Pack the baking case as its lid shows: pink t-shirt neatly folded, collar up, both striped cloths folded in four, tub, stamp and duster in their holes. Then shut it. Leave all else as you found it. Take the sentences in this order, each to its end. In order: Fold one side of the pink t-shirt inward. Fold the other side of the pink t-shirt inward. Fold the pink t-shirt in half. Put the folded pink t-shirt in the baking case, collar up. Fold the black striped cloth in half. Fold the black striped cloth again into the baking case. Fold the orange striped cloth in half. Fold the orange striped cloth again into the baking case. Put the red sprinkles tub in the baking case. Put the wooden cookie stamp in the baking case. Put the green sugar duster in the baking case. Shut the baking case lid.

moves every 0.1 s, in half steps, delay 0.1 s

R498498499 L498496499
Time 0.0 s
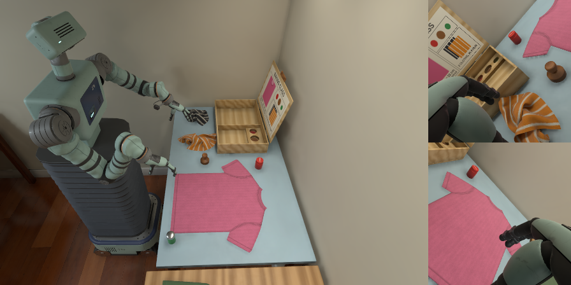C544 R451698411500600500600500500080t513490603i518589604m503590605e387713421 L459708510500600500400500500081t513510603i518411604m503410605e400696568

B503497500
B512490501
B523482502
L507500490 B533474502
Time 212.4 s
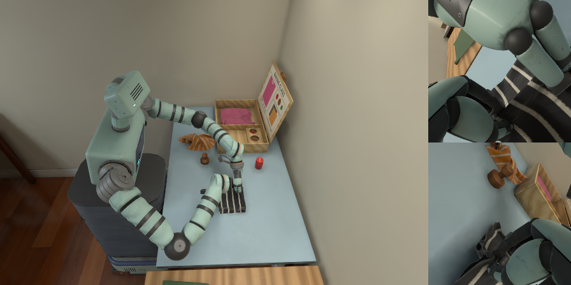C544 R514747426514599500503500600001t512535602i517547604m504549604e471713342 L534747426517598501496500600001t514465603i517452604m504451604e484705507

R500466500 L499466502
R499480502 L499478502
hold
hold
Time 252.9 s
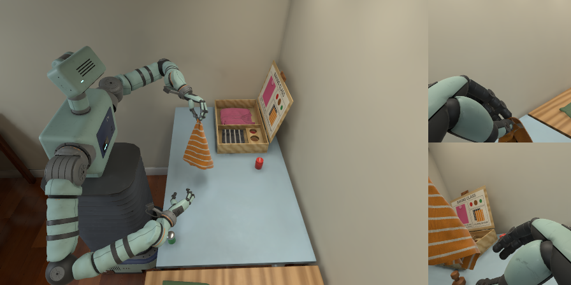C544 R472708393489534593597483517039t513513605i518565606m503565606e387703319 L488656449512572432408534519000t513464603i518453604m503454603e439654551

hold
hold
hold
hold
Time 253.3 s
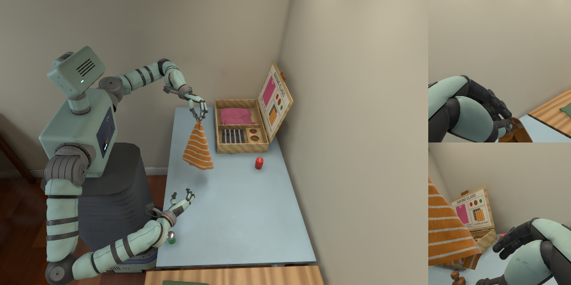C544 R472708393489534593597483517039t513513605i518565606m503565606e387703319 L488656449512572432408534519000t513464603i518453604m503454603e439654551

hold
hold
hold
hold
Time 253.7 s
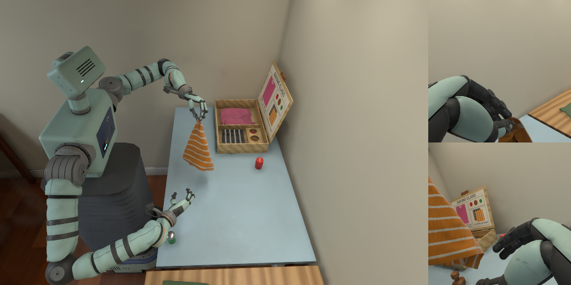C544 R472708393489534593597483517039t513513605i518565606m503565606e387703319 L488656449512572432408534519000t513464603i518453604m503454603e439654551

hold
hold
hold
hold
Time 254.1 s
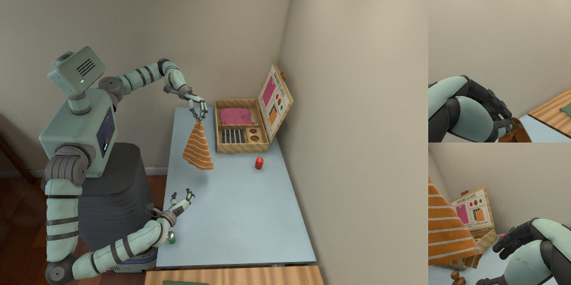C544 R472708393489534593597483517039t513513605i518565606m503565606e387703319 L488656449512572432408534519000t513464603i518453604m503454603e439654551

hold
hold
hold
hold
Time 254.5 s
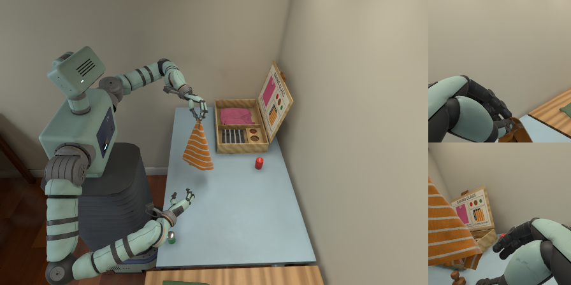C544 R472708393489534593597483517039t513513605i518565606m503565606e387703319 L488656449512572432408534519000t513464603i518453604m503454603e439654551

hold
hold
hold
hold
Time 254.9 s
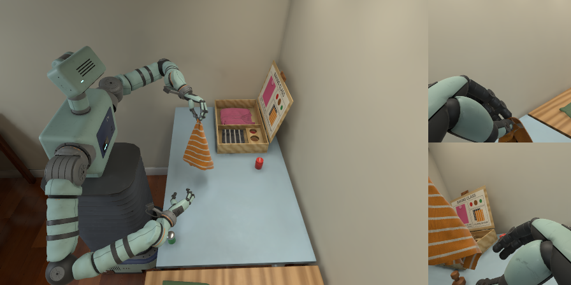C544 R472708393489534593597483517039t513513605i518565606m503565606e387703319 L488656449512572432408534519000t513464603i518453604m503454603e439654551

hold
hold
R498496503500502500500
R499496504500504500500 L499496502500498500500
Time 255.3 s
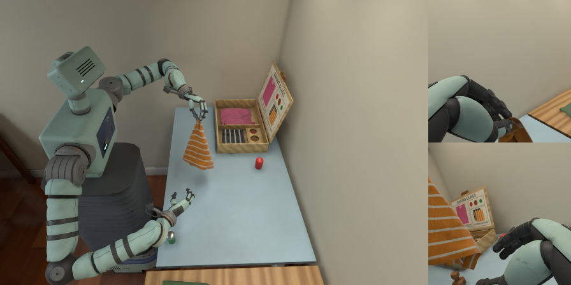C544 R472708393489534593597483517039t513513605i518565606m503565606e387703319 L488656449512572432408534519000t513464603i518453604m503454603e439654551

R501494508500506500500 L502496501500494500500
R503492512500508500500 L504496501500492500500
R506492515500512500500 L507494500500490500500
R507492518500514500500 L508494499500488497500
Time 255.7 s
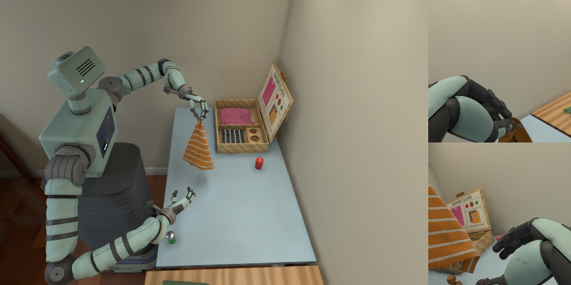C544 R473707395494534594598483512039t513513605i518565606m503565606e387702319 L489656448515572432407534515000t513464603i518453604m503454603e439654550

R507490520498516499500 L510496497500488500500
R507490523498520499500 L511496499500486500500
R507490520500518500500e526458479 L510496500500486500500
R503488522501514498500e505526514 L508496499500486500500e510490487
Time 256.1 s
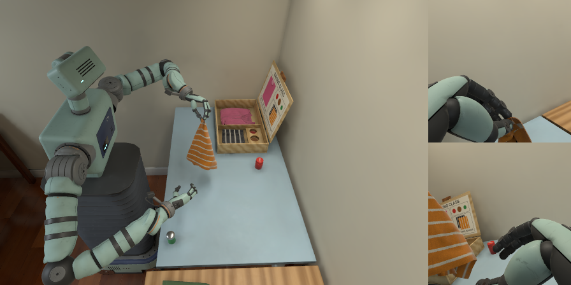C544 R476706399507534594599483499039t513513605i518565606m503565606e391694314 L492655448522572434406534506000t513464603i518453604m503454603e442653548

R505488526501516498500 L510494497500486500500
R509488524500520500500 L511492499501484498500
R512488524500524500500t500501500 L513494500501482498500
R512488527500524500500 L514494498498482499500
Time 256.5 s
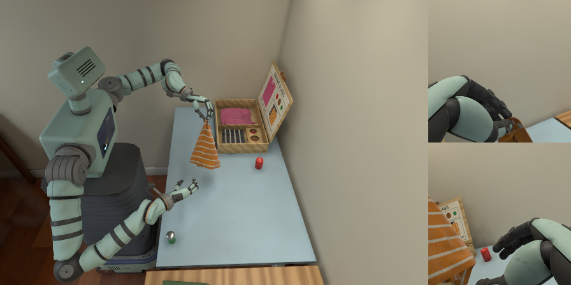C544 R478704404519534592597483486039t513513605i518565606m503565606e389708323 L495655448530572438406534495000t513464603i518453604m503454603e444651545

R512488527500524500500 L514494498498482499500
R512488527498522499500 L514494498500482500500
R509488527498520499500i500499500m500499500 L512494497500484500500
R508490526500520500500 L510494497501484498500
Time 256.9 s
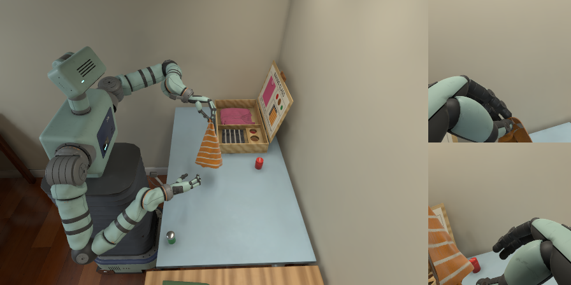C544 R481701410535534587593482469038t513514605i518565606m503565606e388725342 L499654447538572442408534482000t513464603i518453604m503454603e447650540

R507490523500518500500 L510494497501486498500
R507490520500516500500 L510494497500488500500
R505492519500514500500 L508496499500488500500
R503492515500512500500 L506496499500490500500
